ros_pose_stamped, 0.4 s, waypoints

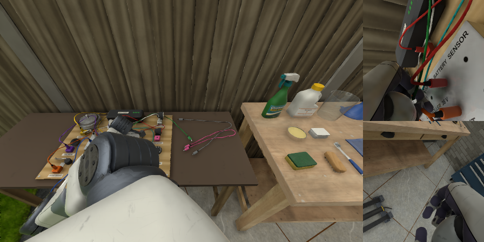R 392 -471 1092, 0 0 -100, 100 0 0, 6, tips 18 32 106, 18 62 108, 7 44 74, -10 40 66, -22 39 59. L 43 671 874, -54 22 -81, -40 -92 2, 0, tips 9 -51 119, 19 -39 119, 7 -45 62, -10 -43 56, -22 -42 50. Base. Head 58 43. Camera 94 70 1448, 38 62 -69, 85 -52 0
right_pose: {position: {x: 0.3924, y: -0.4707, z: 1.0920}, orientation: {x: -0.708, y: -0.707, z: 0.003, w: 0.001}}
right_gripper: {position: 0.0065}
right_thumb: {thumb_x: 0.0181, thumb_y: 0.0315, thumb_z: 0.1062}
right_index: {index_x: 0.0182, index_y: 0.0624, index_z: 0.1079}
right_middle: {middle_x: 0.0066, middle_y: 0.0435, middle_z: 0.0739}
right_ring: {ring_x: -0.0098, ring_y: 0.0403, ring_z: 0.0660}
right_little: {little_x: -0.0215, little_y: 0.0395, little_z: 0.0594}
left_pose: {position: {x: 0.0428, y: 0.6711, z: 0.8740}, orientation: {x: -0.932, y: 0.199, z: 0.300, w: 0.053}}
left_gripper: {position: 0.0000}
left_thumb: {thumb_x: 0.0095, thumb_y: -0.0512, thumb_z: 0.1185}
left_index: {index_x: 0.0192, index_y: -0.0391, index_z: 0.1191}
left_middle: {middle_x: 0.0067, middle_y: -0.0447, middle_z: 0.0622}
left_ring: {ring_x: -0.0101, ring_y: -0.0433, ring_z: 0.0556}
left_little: {little_x: -0.0219, little_y: -0.0415, little_z: 0.0504}
base: {forward: 0.0000, left: 0.0000, turn_left: 0.000}
head: {pan: 1.020, tilt: 0.759}

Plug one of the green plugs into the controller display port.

right_pose: {position: {x: 0.3921, y: -0.4708, z: 1.0918}, orientation: {x: -0.708, y: -0.707, z: 0.003, w: 0.001}}
right_gripper: {position: 0.0067}
right_thumb: {thumb_x: 0.0180, thumb_y: 0.0313, thumb_z: 0.1063}
right_index: {index_x: 0.0182, index_y: 0.0620, index_z: 0.1074}
right_middle: {middle_x: 0.0066, middle_y: 0.0439, middle_z: 0.0736}
right_ring: {ring_x: -0.0098, ring_y: 0.0402, ring_z: 0.0656}
right_little: {little_x: -0.0215, little_y: 0.0395, little_z: 0.0592}
left_pose: {position: {x: 0.0434, y: 0.6758, z: 0.8847}, orientation: {x: -0.936, y: 0.269, z: 0.225, w: 0.029}}
left_thumb: {thumb_x: 0.0191, thumb_y: -0.0723, thumb_z: 0.1062}
left_index: {index_x: 0.0235, index_y: -0.0202, index_z: 0.1057}
left_middle: {middle_x: 0.0067, middle_y: -0.0442, middle_z: 0.0626}
left_ring: {ring_x: -0.0106, ring_y: -0.0431, ring_z: 0.0553}
left_little: {little_x: -0.0214, little_y: -0.0415, little_z: 0.0503}
head: {pan: 1.018, tilt: 0.759}
